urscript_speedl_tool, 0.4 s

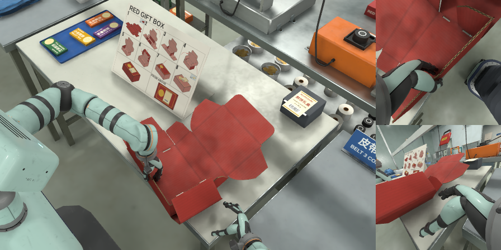R 88 1026 455, -75 54 39, 43 -6 90, 81, tips 13 -10 103, 18 89 104, 3 89 105. L -150 1027 594, -49 82 -30, -69 -58 -44, 30, tips 15 -46 98, 18 -89 104, 3 -88 106. Base. Camera 1870, -1 78 62, 100 1 0

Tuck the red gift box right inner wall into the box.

speedl(in_tool([-0.007, 0.166, 0.040, 0.14, 0.35, 0.54]), a=5) # right
rq_move(0) # right
set_thumb([0.000, 0.000, 0.000]) # right
set_index([0.000, 0.000, 0.000]) # right
set_middle([0.000, 0.000, 0.000]) # right
speedl(in_tool([0.000, -0.001, 0.000, 0.00, 0.00, 0.00]), a=5) # left
rq_move(141) # left
set_thumb([0.000, 0.000, 0.000]) # left
set_index([0.000, 0.000, 0.000]) # left
set_middle([0.000, 0.000, 0.000]) # left
set_base([0.000, 0.000, 0.000])
